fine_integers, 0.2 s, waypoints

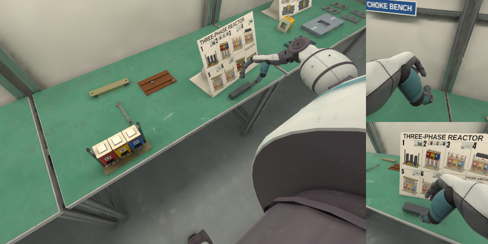R 503 -726 846, -1 50 -86, 100 3 1, 52, tips 21 22 154, 29 94 155, 6 95 154. L 758 480 1144, 52 -52 -67, -84 -43 -32, 18, tips 24 -31 134, 25 -86 135, 8 -54 93. Base. Camera 127 -41 1500, 45 -32 -83, -58 -82 0
50282,-72645,84576,-18900,-19585,-5155,5238,2118,2160,15364,2941,9415,15497,611,9462,15407,75781,48038,114426,22511,-15872,11995,1795,2403,-3142,13358,2531,-8555,13471,840,-5399,9277,0,0,0

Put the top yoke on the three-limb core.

50278,-71791,82972,-18926,-19596,-5106,5170,2129,2171,15391,2943,9410,15500,612,9469,15403,75777,48031,114403,22508,-15883,11970,1846,2404,-3072,13354,2502,-8563,13473,842,-5400,9288,10,-10,2
